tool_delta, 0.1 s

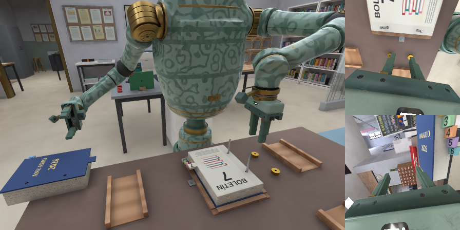R -377 269 538, 29 1 -96, -1 100 1, 69. L 258 280 472, 0 100 -1, -15 1 99, 38. Base. Camera 403, -1 40 92, 100 3 0

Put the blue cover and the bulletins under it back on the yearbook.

R499512500 L500500500 B500500500
